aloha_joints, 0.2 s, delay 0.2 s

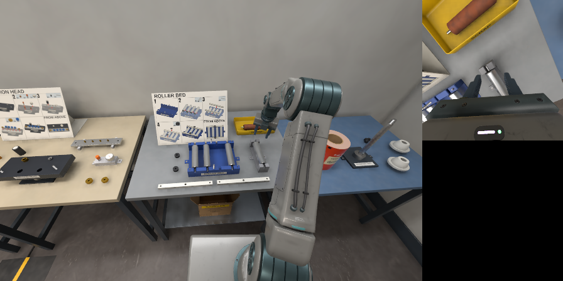R joints 17 42 7 85 -4 47 14, 653 -127 116, 10 1 -99, -40 -92 -5, 52. Torso joints 532. Base. Camera 4 149 726, 70 0 -71, -1 -100 0
[0.303, 0.736, 0.125, 1.489, -0.075, 0.820, 0.244, 0.47, 0.532, 0.000, 0.000, 0.000]

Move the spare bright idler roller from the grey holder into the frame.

[0.388, 0.638, 0.228, 1.695, -0.184, 0.821, -0.143, 0.47, 0.533, 0.000, 0.000, 0.000]
